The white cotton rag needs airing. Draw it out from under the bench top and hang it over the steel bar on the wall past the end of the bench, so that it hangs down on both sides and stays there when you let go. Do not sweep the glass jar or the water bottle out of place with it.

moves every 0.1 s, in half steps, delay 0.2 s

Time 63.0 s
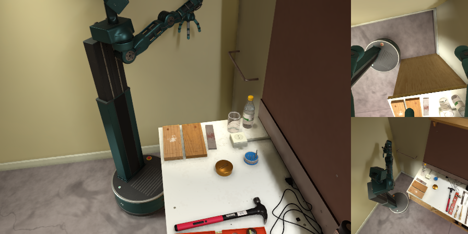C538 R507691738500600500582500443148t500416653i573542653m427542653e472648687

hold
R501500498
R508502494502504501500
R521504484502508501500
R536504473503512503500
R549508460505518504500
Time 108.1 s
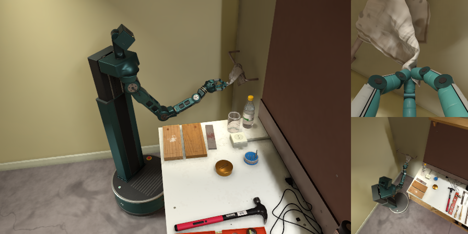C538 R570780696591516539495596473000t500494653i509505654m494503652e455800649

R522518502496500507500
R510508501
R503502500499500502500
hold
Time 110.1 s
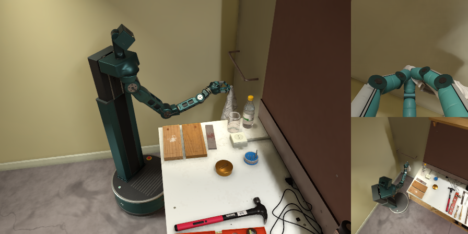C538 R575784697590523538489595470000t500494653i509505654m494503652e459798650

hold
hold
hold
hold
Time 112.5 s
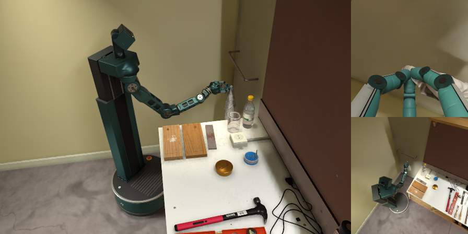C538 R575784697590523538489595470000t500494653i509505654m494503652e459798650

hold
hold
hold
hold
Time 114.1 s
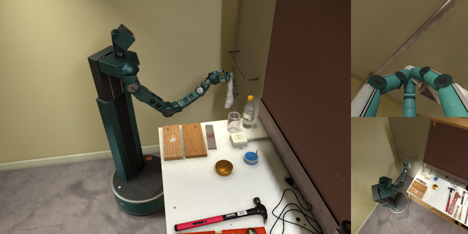C538 R573752696592500540509597479000t500494653i509505654m494503652e463794651

R498396496507500482500
R500396497506500484500
R501396498504498485500
R503396497504498485500
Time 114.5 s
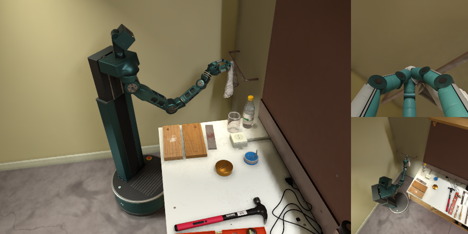C538 R573729695591486540522596484000t500494653i509505654m494503652e470787653

R503398497504500485500
R504396498503500487500
R508396499502500488500
R511396499503500490500
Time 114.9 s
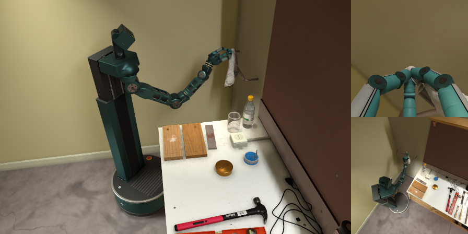C538 R574706695588476540531594487000t500494653i509505654m494503652e478777655

R514398499502500491500
R521400499
R531404500498502499500
R548418501496504505500
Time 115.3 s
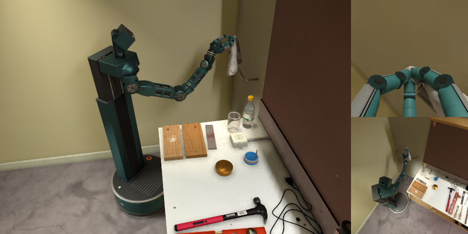C538 R577684695587470540537592488000t500494653i509505654m494503652e487761656

R566434503493506512500
R571456505490506518500
R566474505491506521500
R551488504489508519500
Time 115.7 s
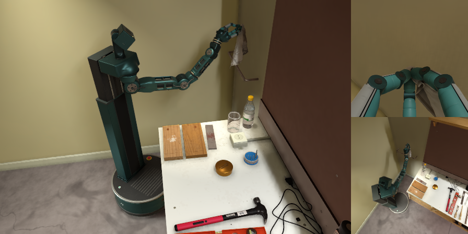C538 R590669695590479538529594482000t500494653i509505654m494503652e492737657

R537492502487510515500
R527496502487510513500
R522498502489508509500
R517498501491506508500
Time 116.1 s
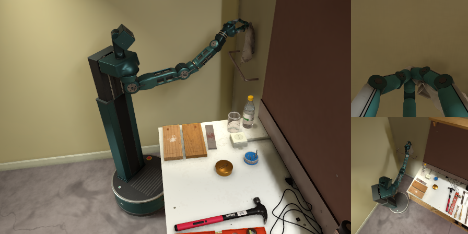C538 R599667696594493533517595473000t500494653i509505654m494503652e492721657

R512498502492504506500
R507498501495504503500
R504500501497502503500
R503500500
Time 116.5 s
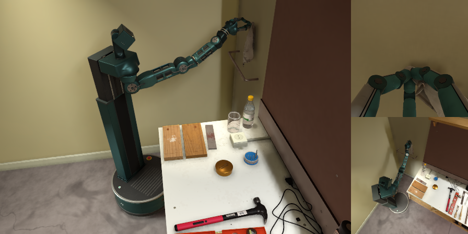C538 R602667696595499530512594467000t500494653i509505654m494503652e491711657

R501498498499500502500
R501500498
R500500500
hold
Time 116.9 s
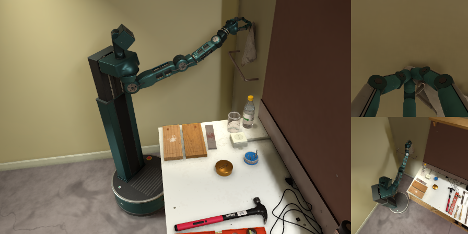C538 R603667696596500530510593466000t500494653i509505654m494503652e490709657

hold
hold
hold
hold
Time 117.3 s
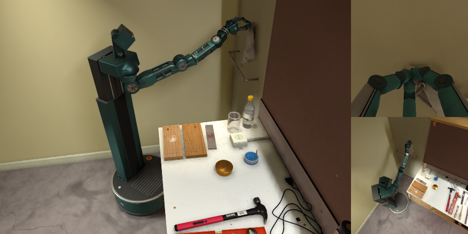C538 R603667696595500530510593466000t500494653i509505654m494503652e490709657

hold
hold
hold
hold
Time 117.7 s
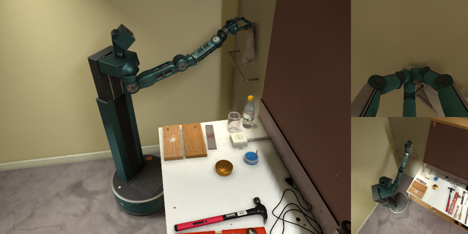C538 R603667696595500530510593466000t500494653i509505654m494503652e490709657

hold
hold
hold
hold
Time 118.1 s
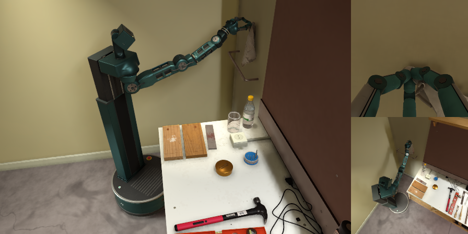C538 R603667696595500530510593466000t500494653i509505654m494503652e490709657

hold
hold
hold
hold
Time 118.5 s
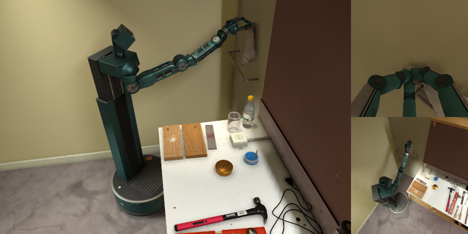C538 R603667696595500530510593466000t500494653i509505654m494503652e490709657

hold
hold
hold
hold
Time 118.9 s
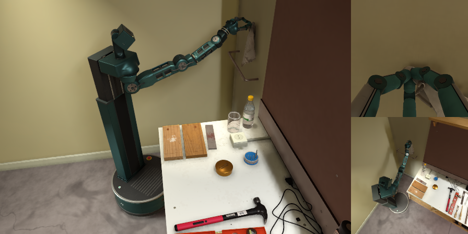C538 R603667696595500530510593466000t500494653i509505654m494503652e490709657

hold
R503504497497502500500
R506510492496506499500
R508512491494506498500
R508514491491506498500
R508514491491508498500
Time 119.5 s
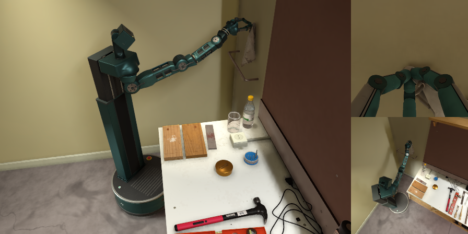C538 R604669695596501527510592463000t500494653i509505654m494503652e490709657

R508514491494508498500
R508516491494506498500
R508518491494506498500
R509520492
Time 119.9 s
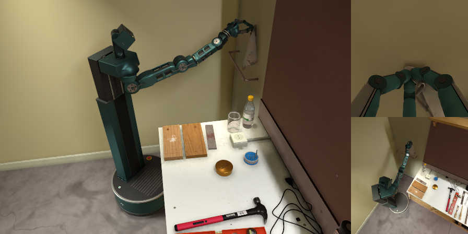C538 R606672693598500522509590457000t500494653i509505654m494503652e491711657

R508524494
R508530494502496501500
R508540496503490500500
R507550498501488496500
